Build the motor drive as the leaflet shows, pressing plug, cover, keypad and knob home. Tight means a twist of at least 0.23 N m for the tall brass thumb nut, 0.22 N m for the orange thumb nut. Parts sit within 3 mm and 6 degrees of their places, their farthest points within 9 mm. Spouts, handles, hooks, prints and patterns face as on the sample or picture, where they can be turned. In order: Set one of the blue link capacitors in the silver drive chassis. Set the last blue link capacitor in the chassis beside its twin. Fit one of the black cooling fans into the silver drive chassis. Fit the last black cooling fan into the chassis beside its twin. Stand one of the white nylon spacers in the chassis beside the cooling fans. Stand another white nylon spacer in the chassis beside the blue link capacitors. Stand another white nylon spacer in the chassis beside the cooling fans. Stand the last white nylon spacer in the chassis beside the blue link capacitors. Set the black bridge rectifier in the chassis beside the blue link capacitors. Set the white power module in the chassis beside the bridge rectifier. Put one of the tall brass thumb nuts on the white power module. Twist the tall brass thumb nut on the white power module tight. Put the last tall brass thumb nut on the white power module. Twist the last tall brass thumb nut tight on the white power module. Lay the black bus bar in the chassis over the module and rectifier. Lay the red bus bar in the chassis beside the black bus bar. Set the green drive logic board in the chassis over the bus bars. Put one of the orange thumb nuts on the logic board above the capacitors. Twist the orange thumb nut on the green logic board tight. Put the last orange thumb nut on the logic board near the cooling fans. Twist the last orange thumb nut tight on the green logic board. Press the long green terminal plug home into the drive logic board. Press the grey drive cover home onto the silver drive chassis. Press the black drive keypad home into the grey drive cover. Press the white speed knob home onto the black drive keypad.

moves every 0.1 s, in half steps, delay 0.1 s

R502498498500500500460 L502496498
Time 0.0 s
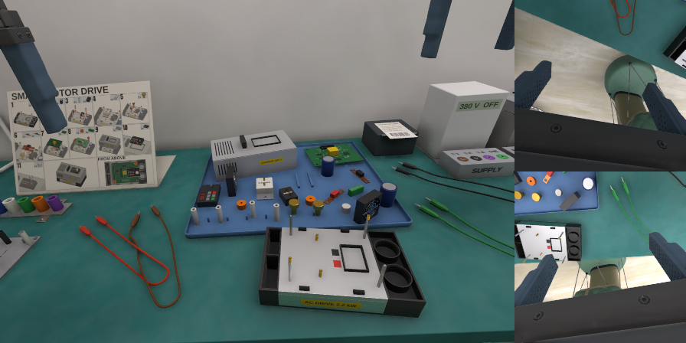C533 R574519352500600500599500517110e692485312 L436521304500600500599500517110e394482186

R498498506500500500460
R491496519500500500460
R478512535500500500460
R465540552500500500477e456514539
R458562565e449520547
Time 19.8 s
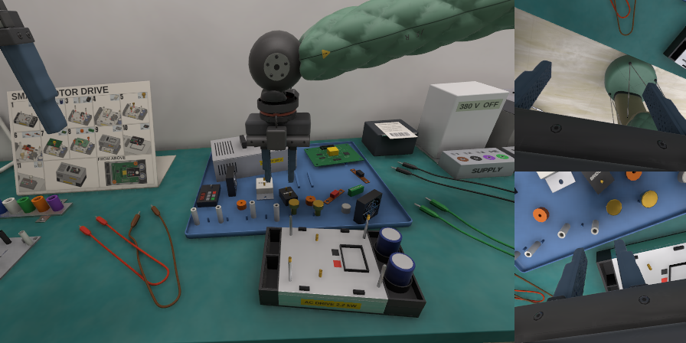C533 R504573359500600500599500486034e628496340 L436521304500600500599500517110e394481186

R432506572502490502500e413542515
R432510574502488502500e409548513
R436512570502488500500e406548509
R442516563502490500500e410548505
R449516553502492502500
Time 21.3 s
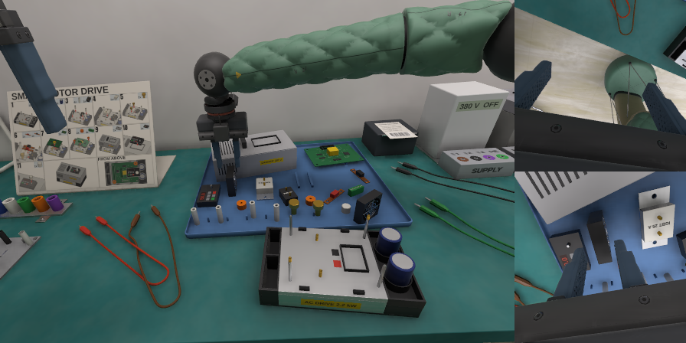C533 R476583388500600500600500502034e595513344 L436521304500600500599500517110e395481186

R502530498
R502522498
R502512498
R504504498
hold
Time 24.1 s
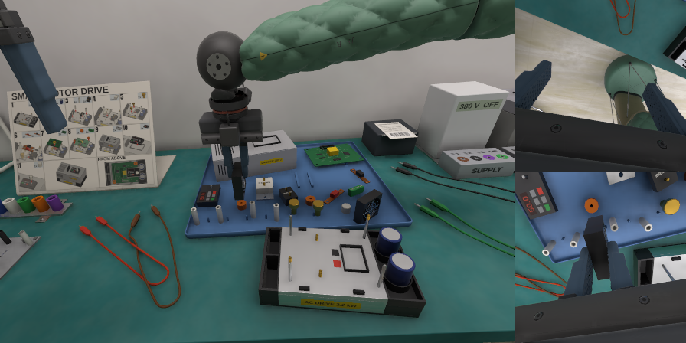C533 R485572359500600501600500496018e609499340 L436521304500600500599500517110e395481186

R534496400498506500500e520480491
R534500400e518482491
R532504400498504500500e512484493
R532508402498506498500e508486494
R529514412500506498500e502490494
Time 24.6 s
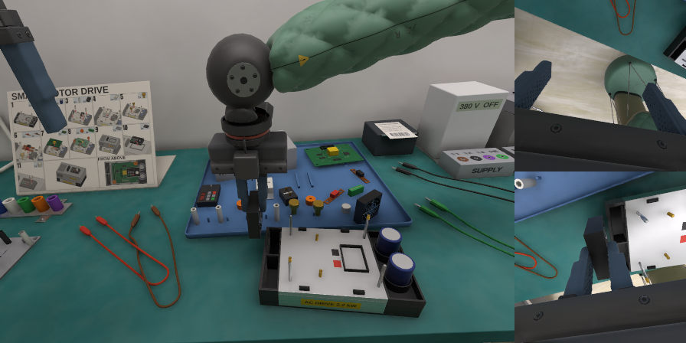C533 R494572331500600500600500491018e618490337 L436521304500600500599500517110e395481186

R524518427500504500500e498496496
R517516449e496502500
R512516471498502500500e492508504
R505510488e490510507
Re490510507
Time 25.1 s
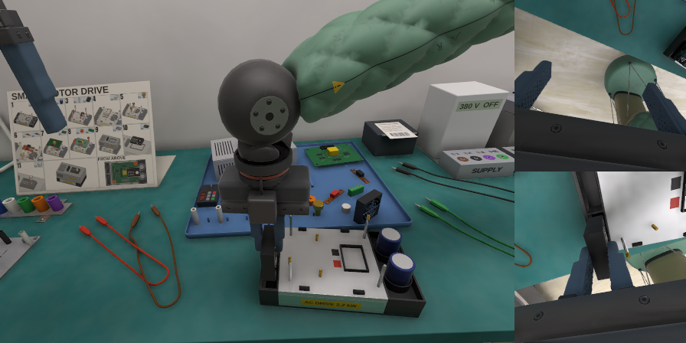C533 R499577317500600500599500488018e620487335 L436521304500600500599500517110e395481186

hold
hold
R502502498
R504510500
R504512500
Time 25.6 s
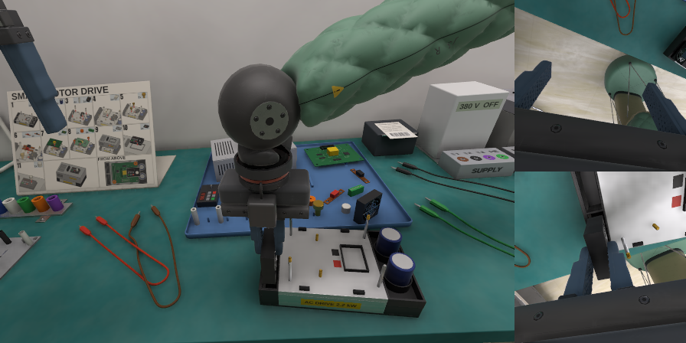C533 R499579317500600500599500488018e619488335 L436521304500600500599500517110e395481186

R502508498
R502508498
R502512498
R502518498
R502524498
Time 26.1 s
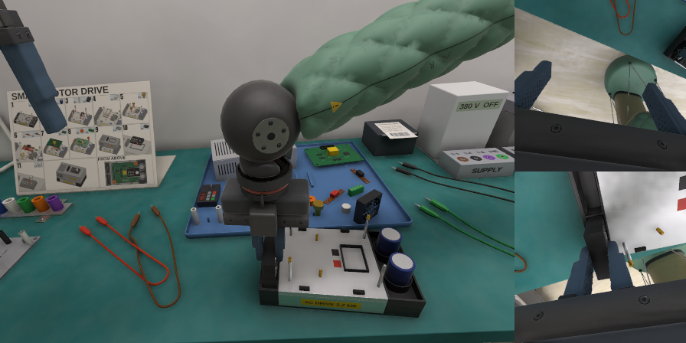C533 R499583317500600500599500488018e618490337 L436521304500600500599500517110e395481186

R502528500
R502526500
R502516498e488508505
R502506498e488504501
Re492506502
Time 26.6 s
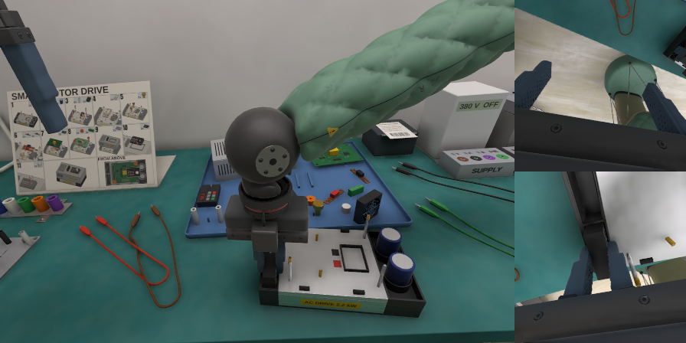C533 R499590317500600500599500488018e617492338 L436521304500600500599500517110e395481186

R502498498
hold
hold
hold
R502498498502500500510
R502498498502500500509
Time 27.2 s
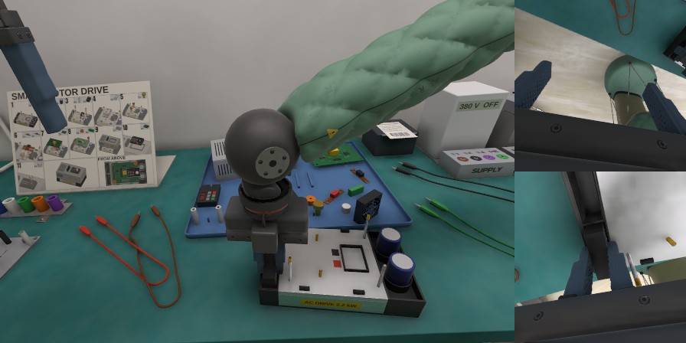C533 R499590317500600500599500488018e616492337 L436521304500600500599500517110e395481186

hold
hold
hold
hold
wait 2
R502474498
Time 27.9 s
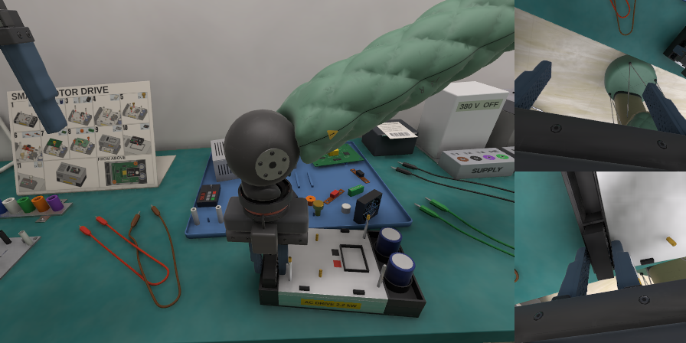C533 R499590317500600500599500488027e616492337 L436521304500600500599500517110e395481186

R504452500
R506432500500502502500
R512424503500504502500
R535436522500514500500e537478488
R558454539498526500500e557482489
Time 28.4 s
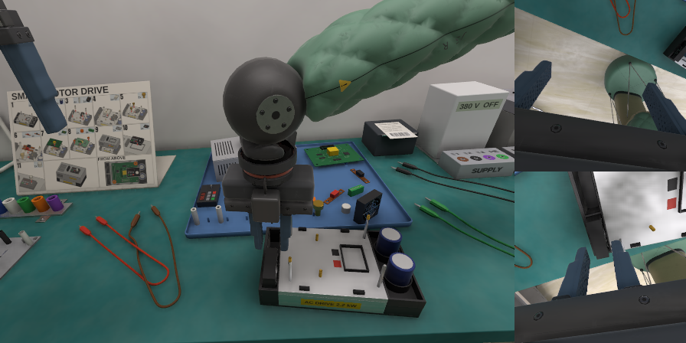C533 R501575318499600501599501486027e621487335 L436521304500600500599500517110e395481186

R575470552500534500500e572490492
R581486555500536500507e572500494
R583498557500538500500e570504494
R583502557500538498500e568506492
R583506557500538498500e568508492
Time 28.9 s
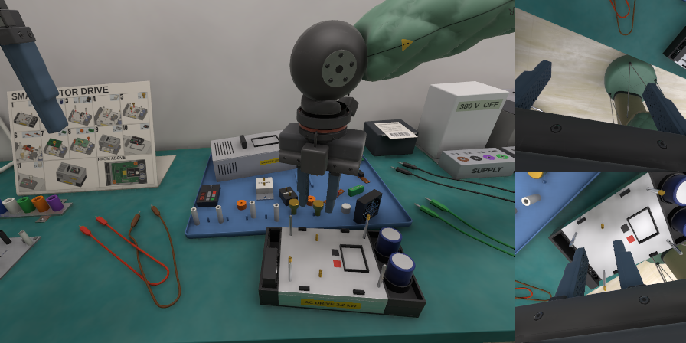C533 R524571335500600500587500450034e647484331 L436521304500600500599500517110e394481186

R581510555500536500500e564512492
R583514557500538500500e562514492
R581518555500536500500e558516493
R575522552502534500500e550518495
R567526544502530500500e540520498
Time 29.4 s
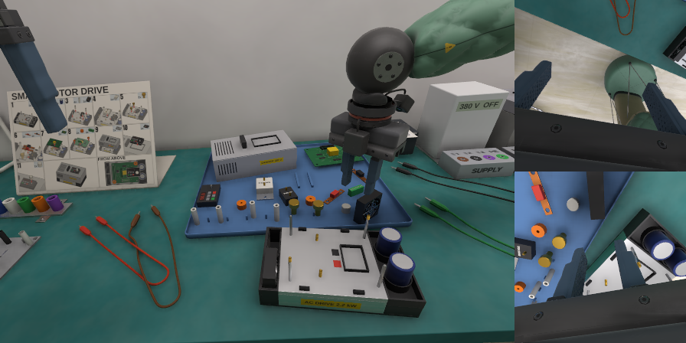C533 R546576351499600500565500424034e666487327 L436521304500600500599500517110e394481186

R546526529500520500500e520516501
R525520517500512500500e506514506
R510510505
hold
hold
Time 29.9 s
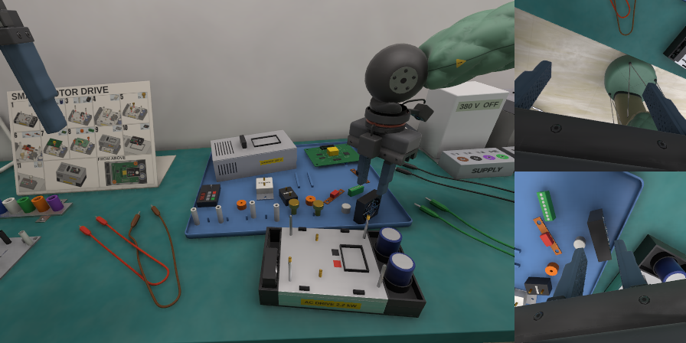C533 R552581356499600500556500417034e670489327 L436521304500600500599500517110e394482186

hold
R504512498
R504528498
R502534500
R502530500
R502522498
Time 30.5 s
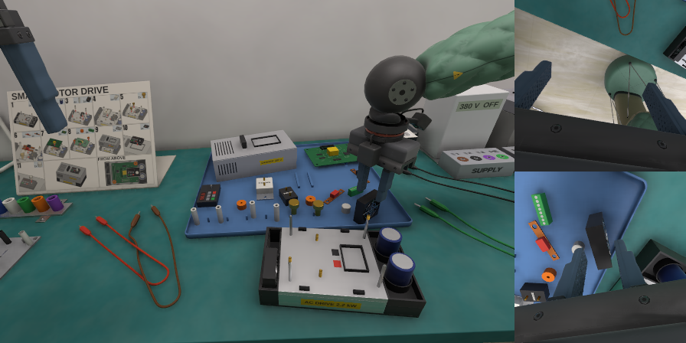C533 R552586356499600500556500417034e670491328 L436521304500600500599500517110e394481186

R502514496
R502506496
R502500498
hold
R502498498500500500466
hold
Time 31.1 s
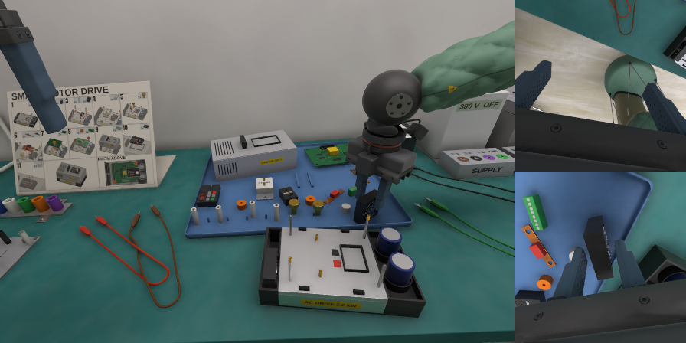C533 R552590356500600500556500417034e669493330 L436521304500600500599500517110e394481186

hold
hold
hold
hold
R500476498e490490499
R494452496500496500500
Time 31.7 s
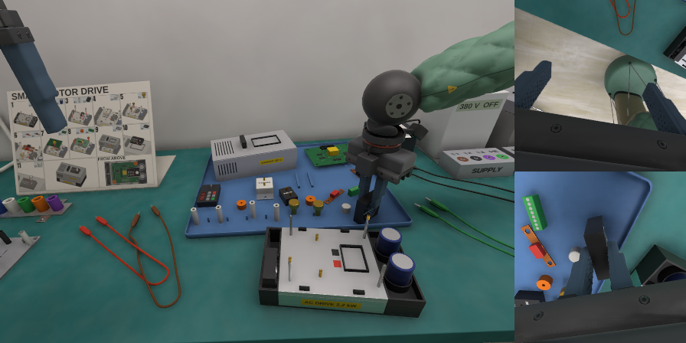C533 R552590356500600500556500417018e669493330 L436521304500600500599500517110e394481186

R477430487500488500500
R459418478500480500500
R440418473500470500500e448476503
R430430468500466500500e438478508
R426446464500464500500e433488514
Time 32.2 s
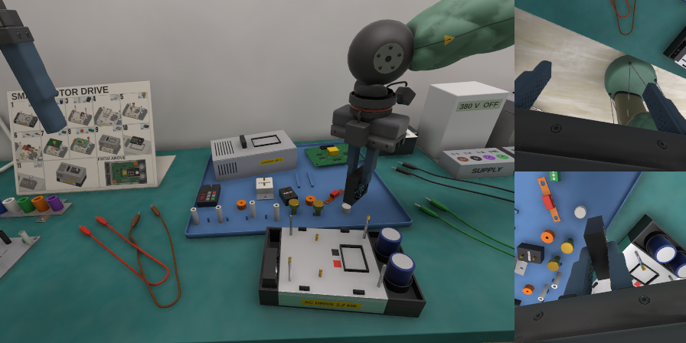C533 R539569350500600500573500431018e660484328 L436521304500600500599500517110e394481186

R426458464500462500500e431496516
R428466466500464502500e431502518
R428474466500464502500e429504518
R428484464500464502500e425508520
R424494464500462500500e419516523
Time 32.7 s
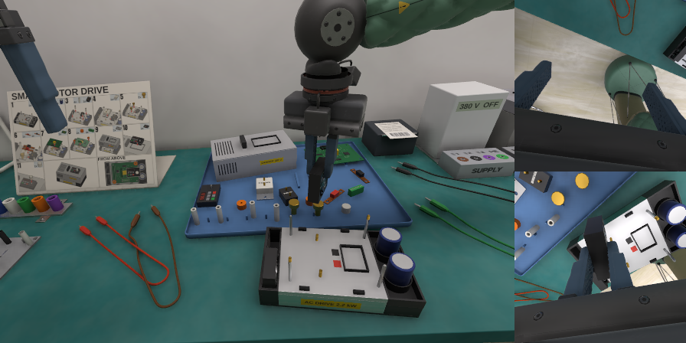C533 R520561341500600500591500458018e646483330 L436521304500600500599500517110e395481186

R424512464500462500500e417524525
R430532466500466502500e419530525
R453552477500476502500e439534526
R471566484500484502500
R490554493
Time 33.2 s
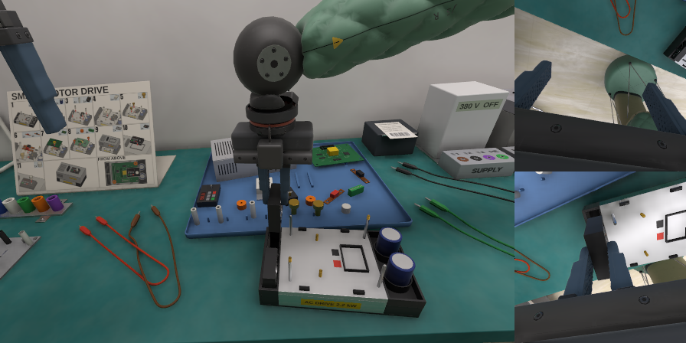C533 R502570334500600500599500486018e627487335 L436521304500600500599500517110e395481186

R500538496500498500500
R502516498
hold
R502496498
hold
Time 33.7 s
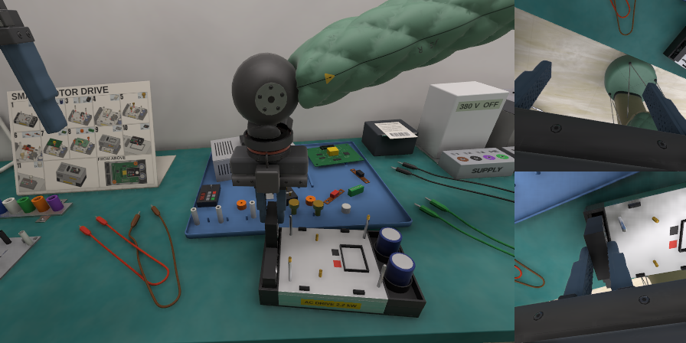C533 R501578333500600500599500488018e624492338 L436521304500600500599500517110e395481186

R504498500
R504504500500500498500
R502510498
R502510498
R502508498
R502508498
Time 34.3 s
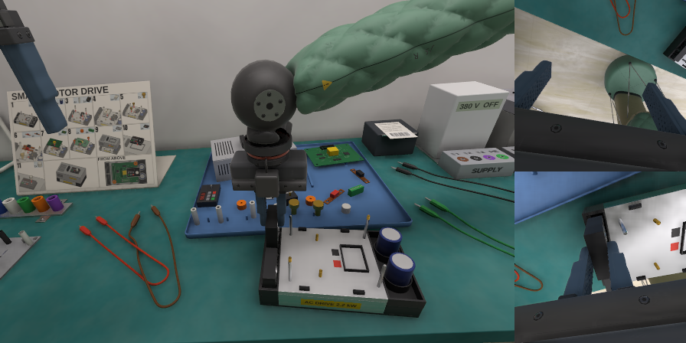C533 R501580333501600499599499488018e623493338 L436521304500600500599500517110e395481186

R502510498
R502518500e484512505
R502526500
R504526498
R504524498500500500500
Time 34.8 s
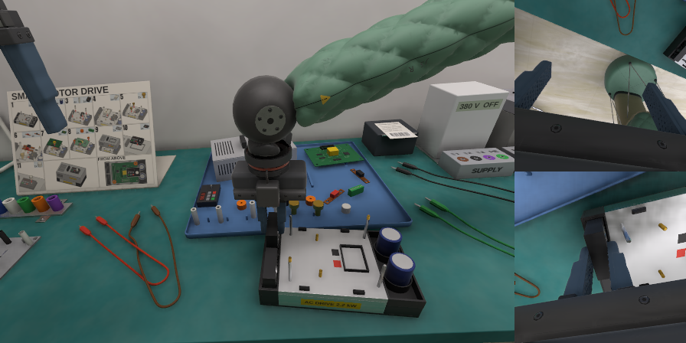C533 R501585333501600500599499488018e622494339 L436521304500600500599500517110e395481186

R502516498
R502508498
hold
hold
hold
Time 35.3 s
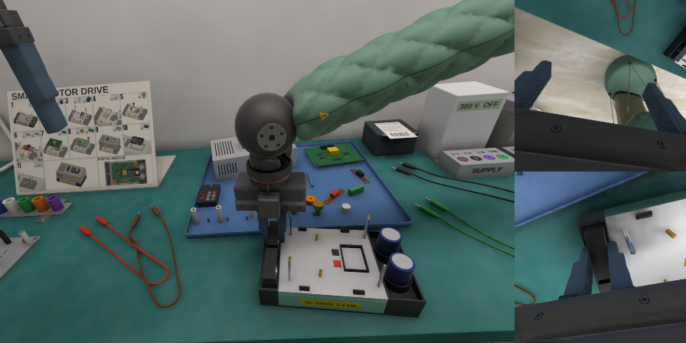C533 R501590333501600499599499488018e621497340 L436521304500600500599500517110e395481186

R502496498500500500510
R502496498500500500509
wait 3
R502498500
hold
hold
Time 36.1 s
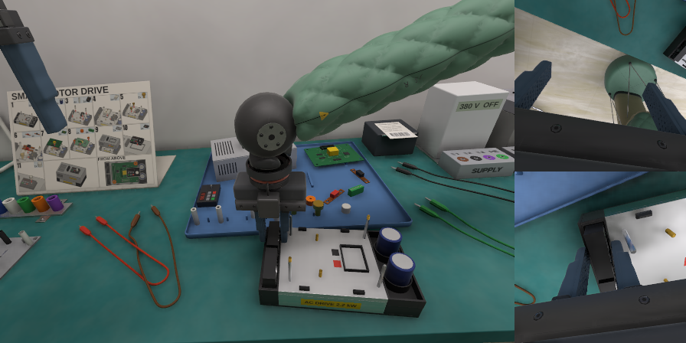C533 R501590333501600499599499488027e621497340 L436521304500600500599500517110e395481186

hold
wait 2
R502478498
R500458498
R490450505e488486493
R477454513
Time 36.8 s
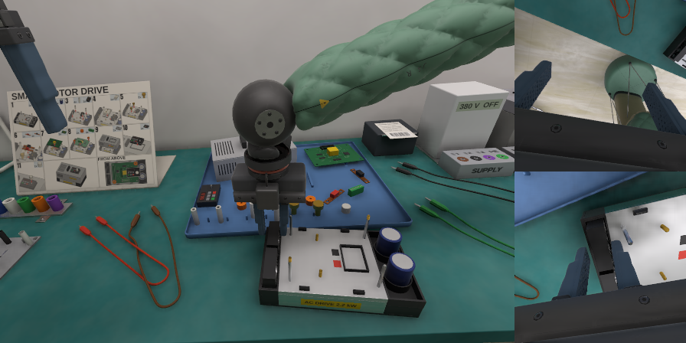C533 R500583334501600499599499488027e622494339 L436521304500600500599500517110e395481186

R448466529
R424478544
R411488551e408526503
R411496551502500502500
R411502551
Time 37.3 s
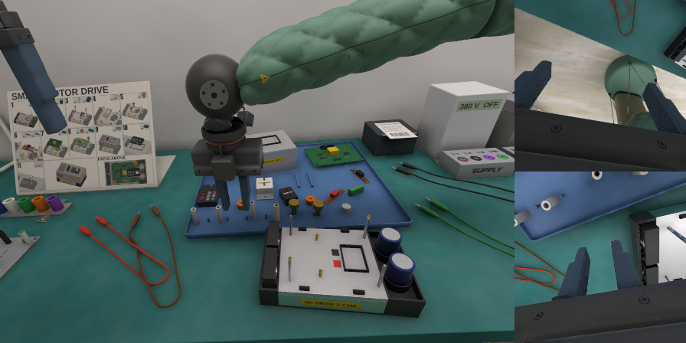C533 R482578344501600499599498488027e608496339 L436521304500600500599500517110e395481186

R413508549
R420516545
R434520540e420544495
R457522526502500502500e444534495
R477520513
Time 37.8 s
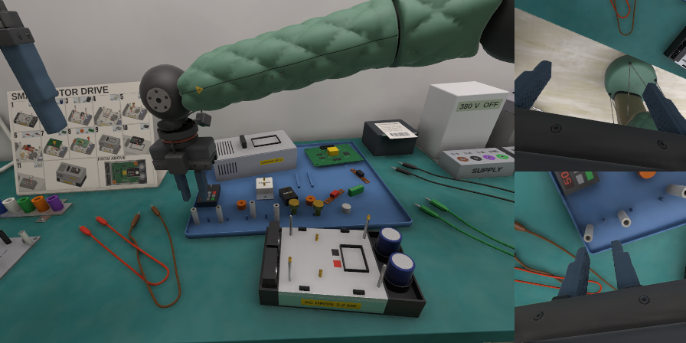C533 R460582356501600499599499488027e586505338 L436521304500600500599500517110e395481186

R492510504
hold
R504498498500500502500
hold
R502500498
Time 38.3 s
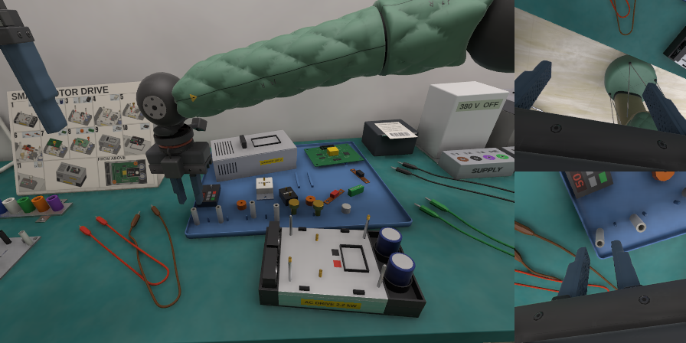C533 R458585358500600500599500488027e582508338 L436521304500600500599500517110e395481186

R500512498
R502526498
R504534498
R504532498
R502522498
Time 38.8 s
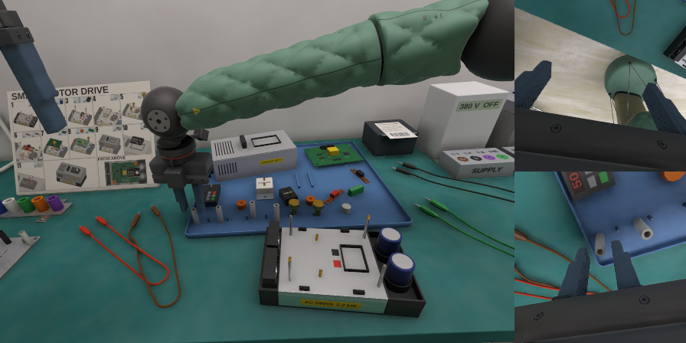C533 R458592357500600500599500488027e582511339 L436521304500600500599500517110e395481186

R502512498
R502504498
R502500498
R502498498500500500473
hold
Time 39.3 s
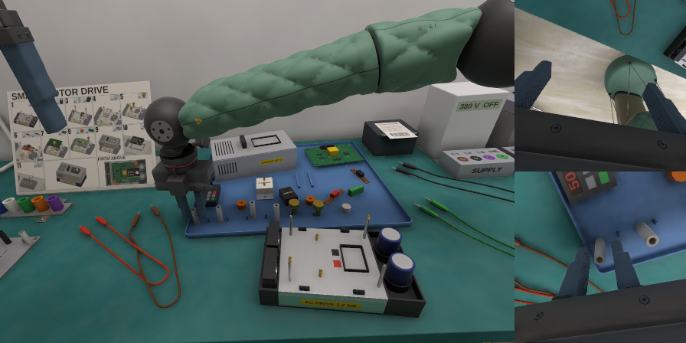C533 R458595357500600500599500488027e582513339 L436521304500600500599500517110e395481186

hold
hold
hold
hold
R508478496
R515458487
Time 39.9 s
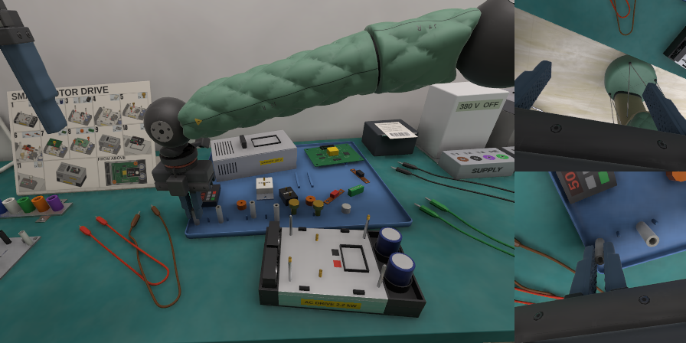C533 R458595357500600500599500488010e582512339 L436521304500600500599500517110e395481186

R532442468e522468495
R551438451e538456494
R565438442e552454495
R570448434
R572456432
